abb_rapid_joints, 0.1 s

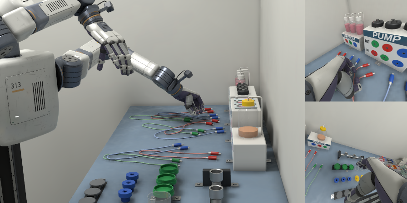R joints 124 8 -79 95 -92 101 -93, 445 77 345, 0 0 -100, 100 0 0, 96, tips 15 -12 123, 21 106 124, 4 106 125, -13 107 122, -28 104 102. L joints 71 116 -92 116 42 -58 125, 333 670 35, 43 3 -90, 8 -100 0, 5, tips 17 -32 106, 18 -62 108, 6 -44 74, -10 -40 66, -21 -39 60. Torso joints 625. Base. Camera 1456 -972 614, -62 74 -25, 78 63 -5
T_ROB_R: MoveAbsJ [124.3,7.7,-78.8,95.3,-91.7,101.0,-92.8], vmax, fine, tool0;
T_ROB_R: g_MoveTo 96.0;
T_ROB_R: Set_thumb [14.9,-12.0,123.1];
T_ROB_R: Set_index [21.1,105.6,124.2];
T_ROB_R: Set_middle [3.9,106.3,125.3];
T_ROB_R: Set_ring [-12.6,106.7,121.6];
T_ROB_R: Set_little [-28.1,104.4,102.2];
T_ROB_L: MoveAbsJ [71.2,116.2,-91.8,116.4,41.6,-58.4,125.3], vmax, fine, tool0;
T_ROB_L: g_MoveTo 5.5;
T_ROB_L: Set_thumb [17.4,-32.2,106.4];
T_ROB_L: Set_index [17.8,-61.7,108.0];
T_ROB_L: Set_middle [6.1,-43.5,74.0];
T_ROB_L: Set_ring [-9.9,-40.3,66.3];
T_ROB_L: Set_little [-21.3,-39.0,60.1];
Set_torso [625.4];
Set_base [0.0,0.0,0.0];

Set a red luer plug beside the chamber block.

T_ROB_R: MoveAbsJ [124.3,7.8,-78.8,95.4,-91.7,101.0,-92.8], vmax, fine, tool0;
T_ROB_L: MoveAbsJ [71.1,115.8,-92.4,115.5,41.3,-58.0,125.9], vmax, fine, tool0;
T_ROB_L: g_MoveTo 5.6;
T_ROB_L: Set_thumb [17.4,-31.9,106.5];
T_ROB_L: Set_index [17.6,-61.9,108.1];
T_ROB_L: Set_middle [6.0,-43.6,73.5];
T_ROB_L: Set_ring [-9.9,-40.3,66.4];
T_ROB_L: Set_little [-21.0,-39.0,60.2];
Set_base [0.1,-0.2,0.0];
